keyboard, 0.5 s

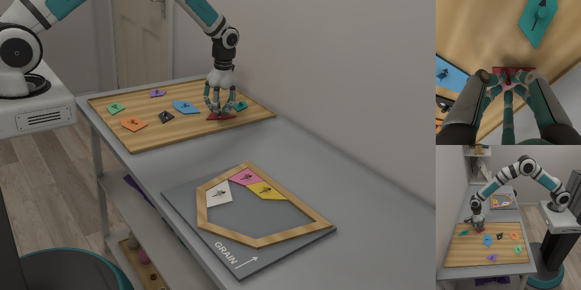R 43 602 1265, -1 100 -1, 28 0 -96, 25, tips 0 -21 147, 19 -6 147, 12 16 146, -12 17 147, -19 -6 147. Base. Camera 641, 3 51 86, 100 -6 0

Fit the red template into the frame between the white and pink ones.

> f8 x1 thumb 0 2 0 index -2 1 0 middle -2 -2 0 ring 1 -1 0 little 2 1 0
